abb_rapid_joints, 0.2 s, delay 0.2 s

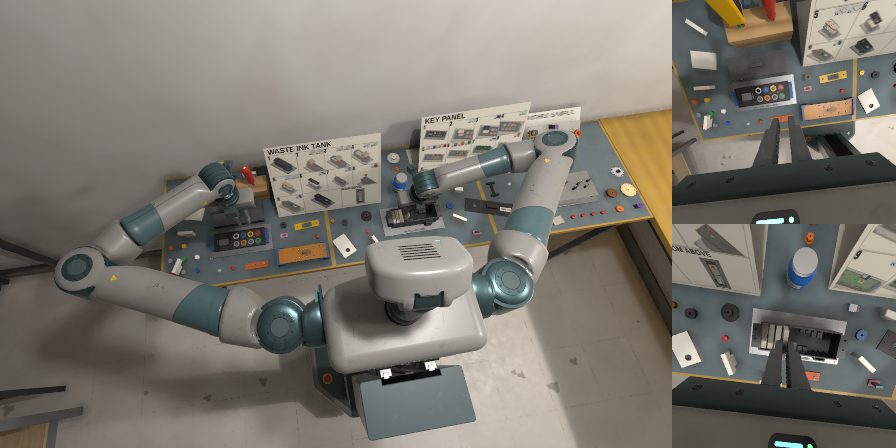R joints 88 44 -117 131 -117 71 -86, 457 -205 110, 12 -1 -99, 0 -100 1, 8. L joints 105 71 -106 130 -88 85 -122, 445 369 261, 0 0 -100, 0 -100 0, 16. Torso joints 850. Base. Camera -24 137 1265, 38 -5 -92, -16 -99 -1
T_ROB_R: MoveAbsJ [88.3,44.3,-116.6,131.4,-117.5,71.0,-86.5], vmax, fine, tool0;
T_ROB_R: g_MoveTo 7.8;
T_ROB_L: MoveAbsJ [104.6,71.3,-106.2,130.0,-88.3,85.1,-122.1], vmax, fine, tool0;
T_ROB_L: g_MoveTo 15.8;
Set_torso [849.8];
Set_base [0.0,0.0,0.0];

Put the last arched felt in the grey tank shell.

T_ROB_R: MoveAbsJ [86.6,42.8,-117.2,129.1,-117.1,71.0,-86.8], vmax, fine, tool0;
T_ROB_R: g_MoveTo 0.0;
